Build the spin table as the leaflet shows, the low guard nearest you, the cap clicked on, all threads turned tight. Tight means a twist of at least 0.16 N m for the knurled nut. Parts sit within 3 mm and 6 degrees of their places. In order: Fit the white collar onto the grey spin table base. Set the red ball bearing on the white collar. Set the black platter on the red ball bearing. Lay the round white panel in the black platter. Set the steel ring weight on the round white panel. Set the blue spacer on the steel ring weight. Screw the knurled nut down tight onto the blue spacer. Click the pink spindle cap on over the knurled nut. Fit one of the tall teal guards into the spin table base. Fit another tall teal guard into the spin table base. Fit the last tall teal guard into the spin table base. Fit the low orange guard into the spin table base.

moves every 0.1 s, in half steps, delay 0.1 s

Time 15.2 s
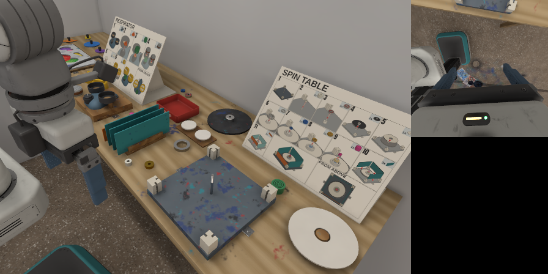C537 R452576321500600500581499441110e371495360

hold
B504500500
B515500500
B528500499
B537500499
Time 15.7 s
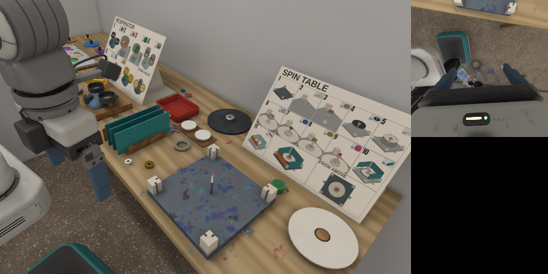C537 R454576324501600500581500441110e372495362

B539500499
B535500499
B526500499
hold
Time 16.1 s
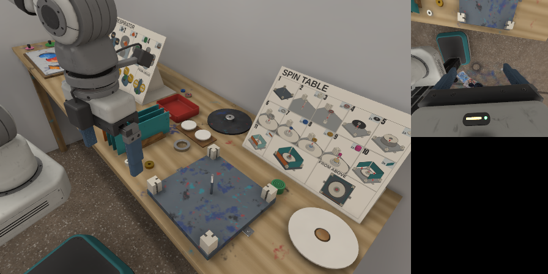C537 R464576338500600500581500441110e382495375

hold
hold
hold
hold
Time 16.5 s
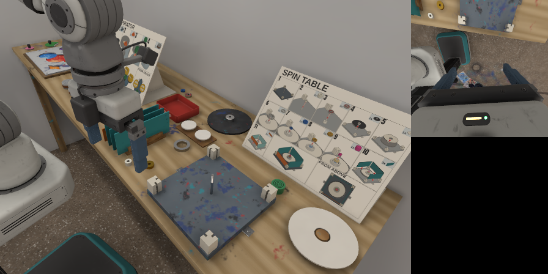C537 R465576338500600500581500441110e383495376

hold
hold
hold
R493514520500498500460 B500500500
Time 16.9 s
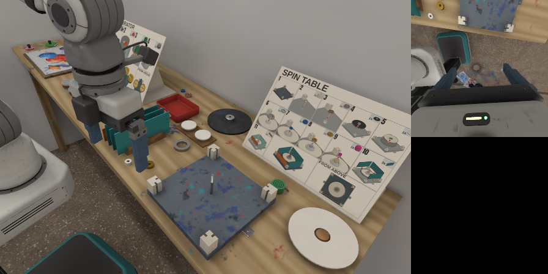C537 R465576338500600500581500441110e383495376

R486530543502494499460
R480550565506484498460
R476562577508476494460
R475570580510468493460
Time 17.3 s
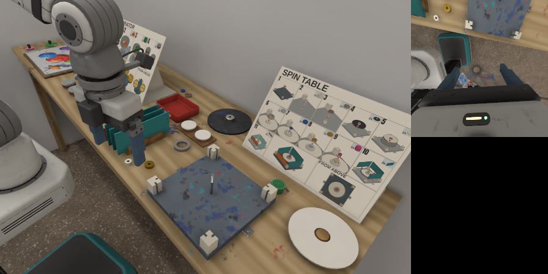C537 R461586350502600503586500449086e379495379

R474572583511466495460
R474574583514464496465
R474574583514466496500
R474572583514466496500
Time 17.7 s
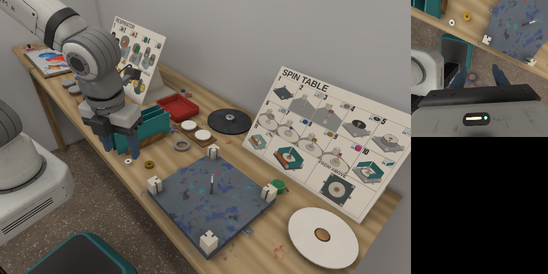C537 R456601367503599512596500472050e378495380

R474570583514464496500
R474570583514464498500
R473568585513466501500
R471566586513466501500
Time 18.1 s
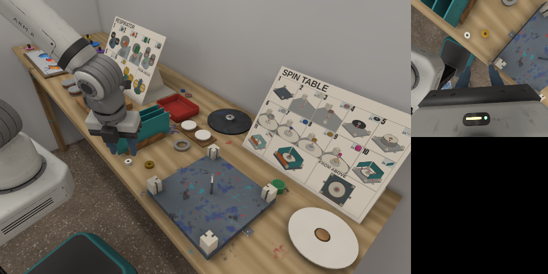C537 R451615384500598521600500497042e383495380

R471566586513466501500
R473564581512472502500
R478562572509480501500
R484550555506488499500
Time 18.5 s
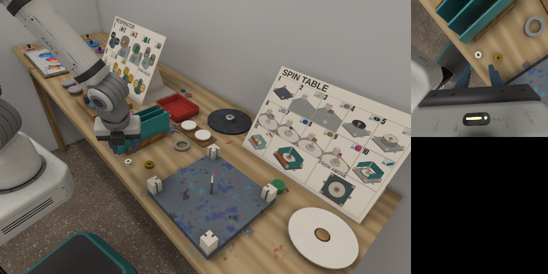C537 R446629401495596528599501517042e395497383

R491534534
R495518515
hold
R500500500500500500500
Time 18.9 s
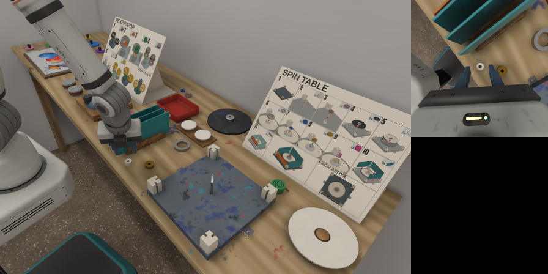C537 R444634405494596529598500519042e400499384

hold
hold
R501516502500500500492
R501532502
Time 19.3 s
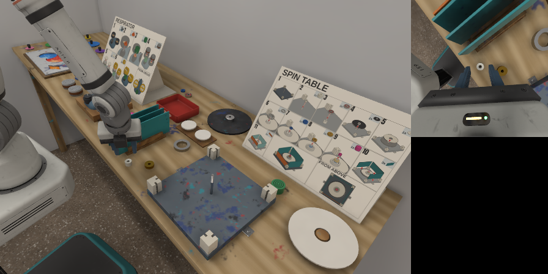C537 R444634405494596529598500519042e400498384

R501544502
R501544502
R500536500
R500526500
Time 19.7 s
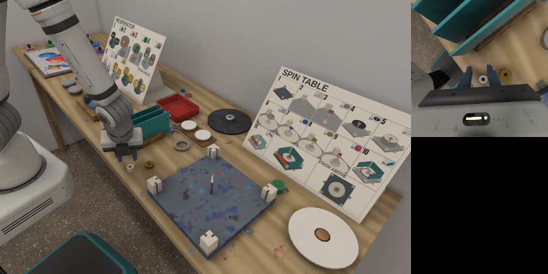C537 R445643406494596529598500519034e411503385

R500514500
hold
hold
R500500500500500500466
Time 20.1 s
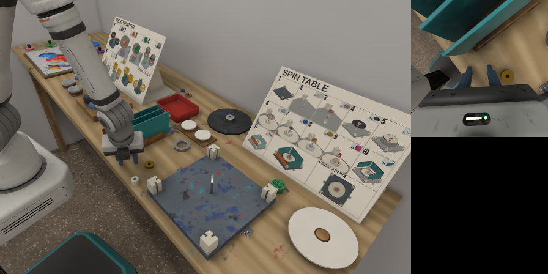C537 R445645406494596529598500519034e413503386

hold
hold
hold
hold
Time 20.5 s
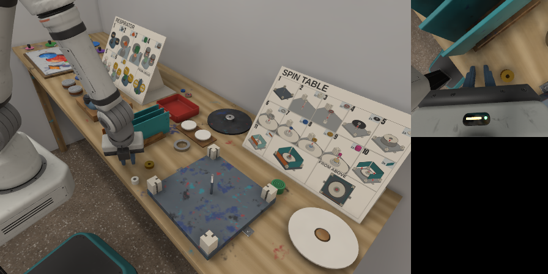C537 R445645406494596529598500519014e413504386

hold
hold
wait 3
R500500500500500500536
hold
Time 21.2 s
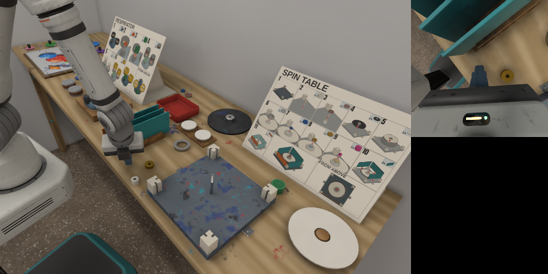C537 R445645406494596529598500519000e413504386

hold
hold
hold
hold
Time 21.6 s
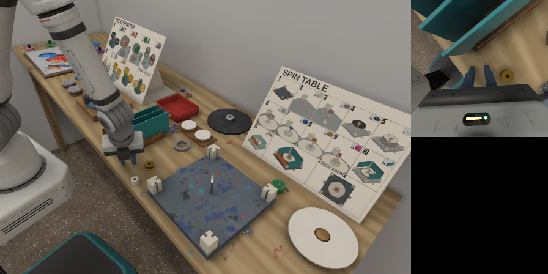C537 R445645406494596529598500519026e413504386

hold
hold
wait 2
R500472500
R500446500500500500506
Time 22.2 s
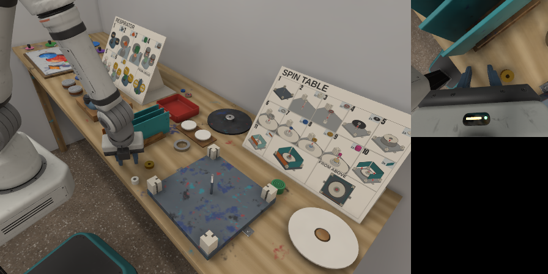C537 R445644406494596529598500519036e411503385

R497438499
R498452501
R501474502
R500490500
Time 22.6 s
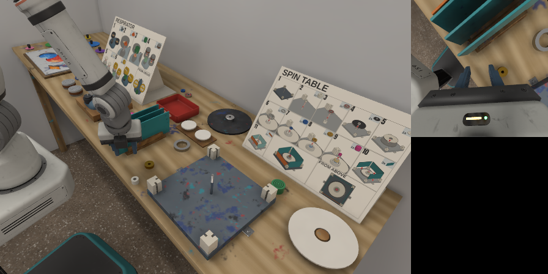C537 R444634406494596529598500519042e401499385

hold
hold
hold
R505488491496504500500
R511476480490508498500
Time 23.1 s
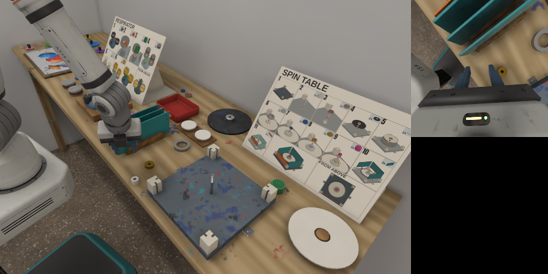C537 R444634406494596529598500519042e399498384

R517472464483514496500
R522482454480518498500
R526502450477522497500
R526518450475522498500
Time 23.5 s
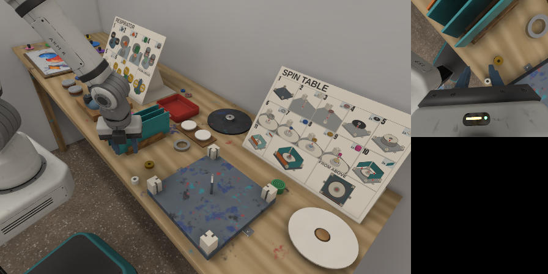C537 R447629399498598519599500511042e394497384

R523520451476520499500
R522516454478518500500
R517514463485512500500
R511514474
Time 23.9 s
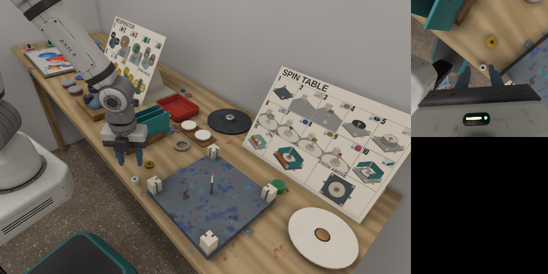C537 R452632389500600503600500496042e399498384

R505508487
R500504496498500501500
R499500498
R500500500
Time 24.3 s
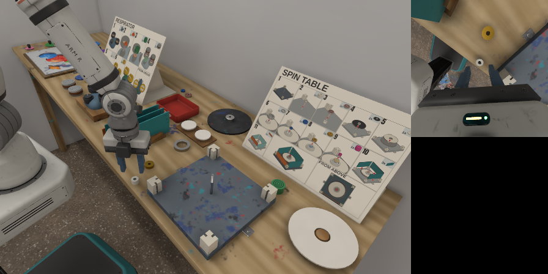C537 R454634385500600500600500494042e402499383

hold
hold
R500516500500500500492
R501532502
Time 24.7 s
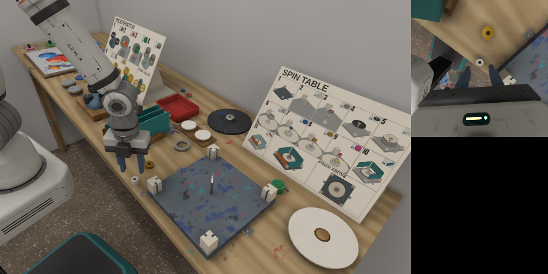C537 R454634385500600500600500494042e402499383

R501544502
R501544502
R500538500
R500528500
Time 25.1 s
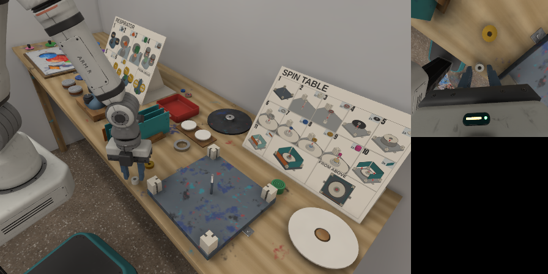C537 R454644386499600500600501494034e412503384

R500514500
hold
hold
R500500500500500500466
hold
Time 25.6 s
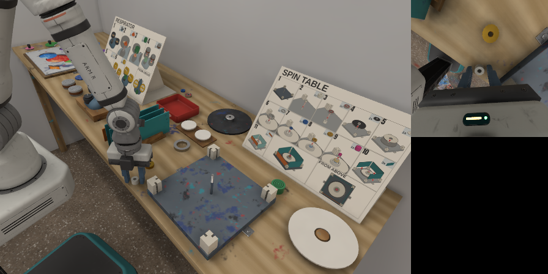C537 R454646386500600500600500494034e414504384

hold
hold
hold
hold
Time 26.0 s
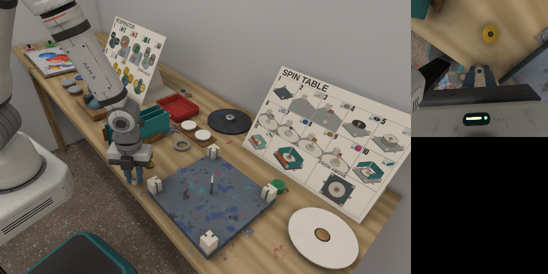C537 R454646386499600500600500494021e414504384

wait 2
R502472499500502500500
R506444498500506500500
R522422495500516500500
R544420490500526500500
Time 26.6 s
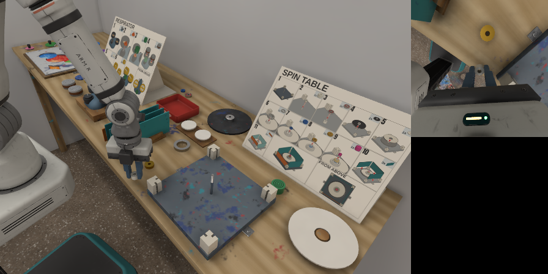C537 R455636385500600500599500488021e405500383

R567436485500534500500
R583456480500538500500
R592474476500540500500
R598484474500540500500
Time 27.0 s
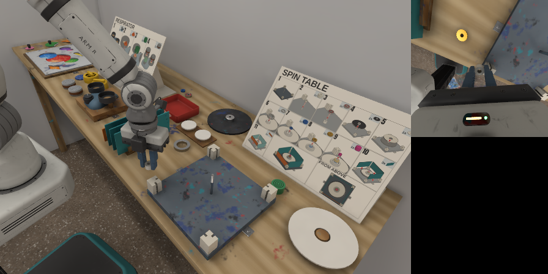C537 R471626381500600500593500463021e407501382

R598486474500540500500
R596486476499540498500
R596486476499538498500
R595482477499536498500
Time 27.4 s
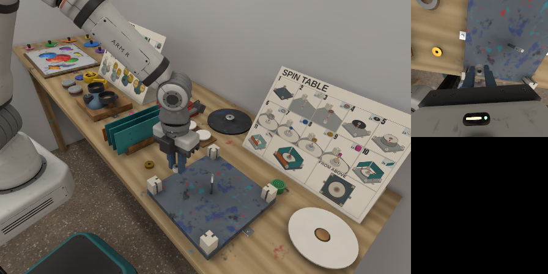C537 R489623377500600500581500441021e416505380

R591478479500532500500
R582478483500526500500
R563488489500516500500
R541498494
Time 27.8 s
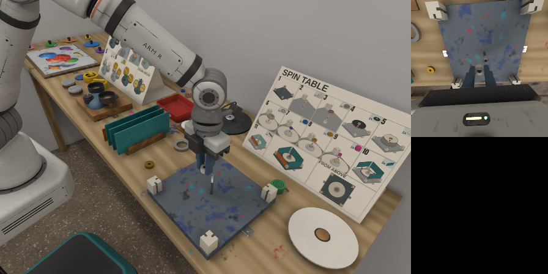C537 R506619372499600500567501426021e427511378

R518500497
R506498499499500498500
hold
hold
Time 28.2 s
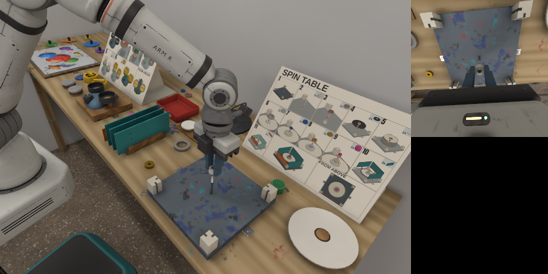C537 R510619372500600500566500425021e430514377

hold
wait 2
R500510500
R498520501
R498528501
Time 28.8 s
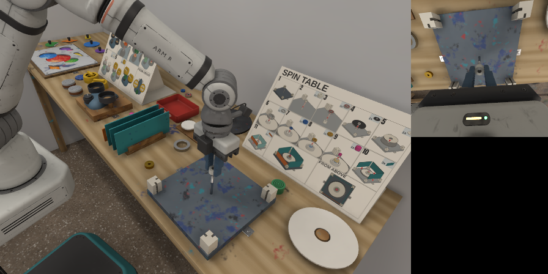C537 R510621372500600500566500425021e431514377

R501530502
R501544502
R500560500
R500568500
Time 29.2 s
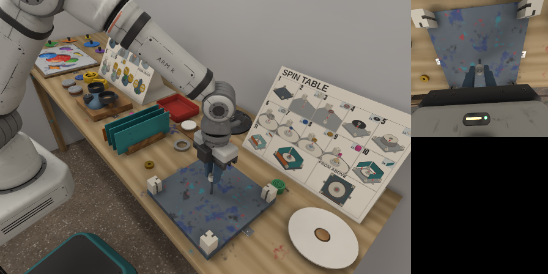C537 R510628372500600500566500425021e434516377

R500562500
R500548500
R500532500
R500516500
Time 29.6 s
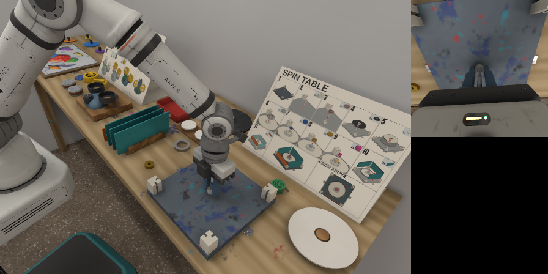C537 R510640372500600500566500425021e439521377

hold
hold
R500502500500500500514
hold
hold
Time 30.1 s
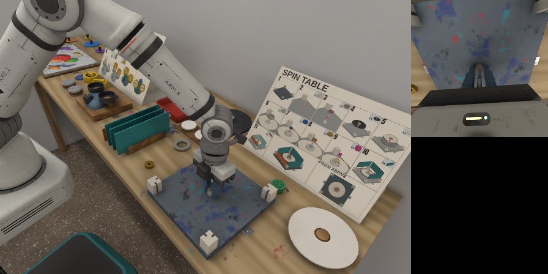C537 R510641372500600500566500425024e440522377

hold
hold
hold
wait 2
R500472500
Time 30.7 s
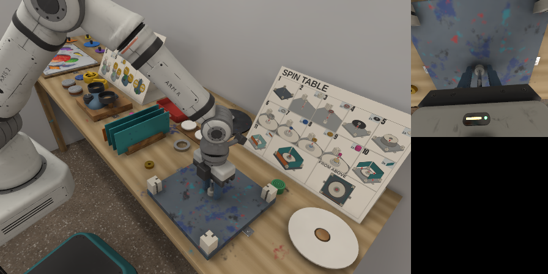C537 R510641372500600500566500425035e440522377

R500440500
R500410500
R500402504500500500519
R499418522
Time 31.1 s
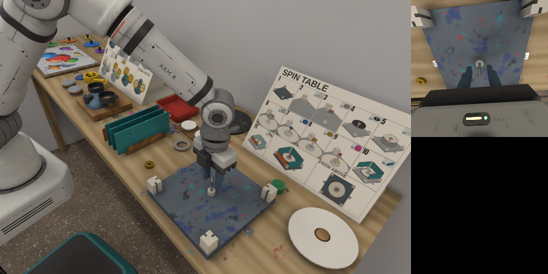C537 R510625372500600500566500425035e433516377

R494442548501498502500
R488468579501494502500
R484486600500492500500
R481500610500488500500
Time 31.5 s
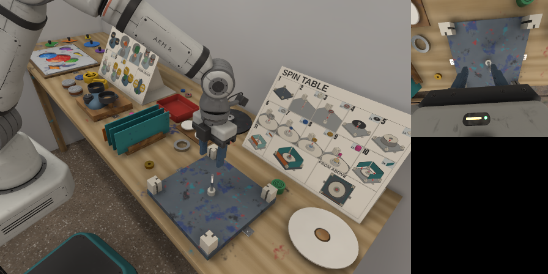C537 R509617384500600500568500426054e429513381

R483504614500486500500
R483508614500486500500
R483510614500486500500
R483514614501484502500
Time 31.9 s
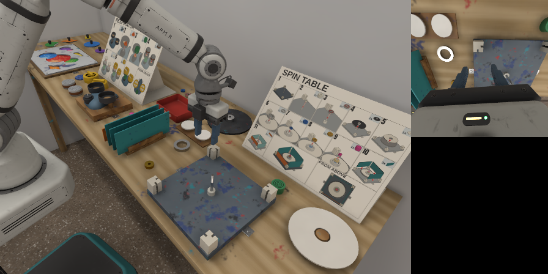C537 R505618410500600499575499434054e427512394

R485514613501484502500
R485516613502484499500
R485514613502486499500
R483516614500486500500
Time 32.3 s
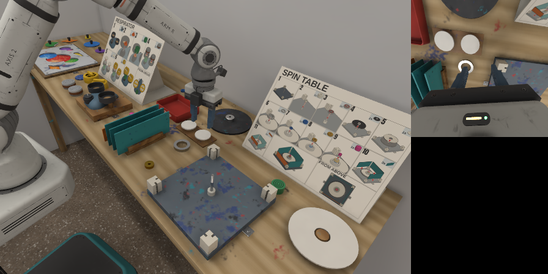C537 R502622434500600500582500443054e428515404

R485516613500484500500
R483518614502484499500
R484518611502484499500
R485518613502486499500
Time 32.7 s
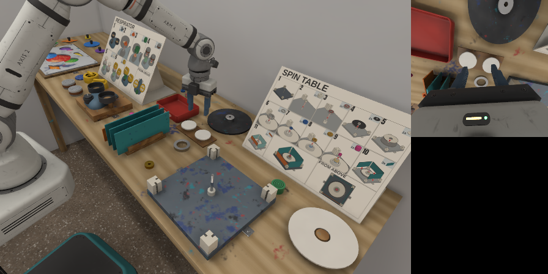C537 R499625454500600499587500451054e429519413

R483516614501486502500
R483516614501484502500
R482516612502484499500
R480516613502486499500
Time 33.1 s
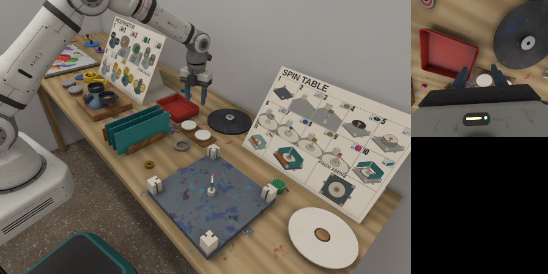C537 R496629480500600499593500462054e431529429

R479514613502490499500
R479516613500492500500
R478516612
R478516607
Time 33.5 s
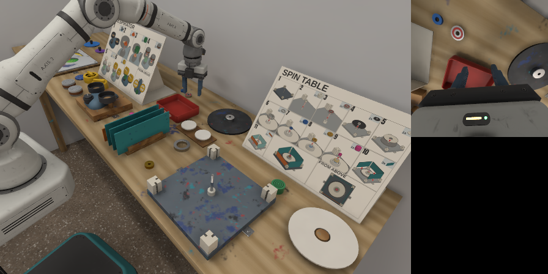C537 R492631501500600499595500467054e431538439

R479516598
R484516576
R489516550
R494510522
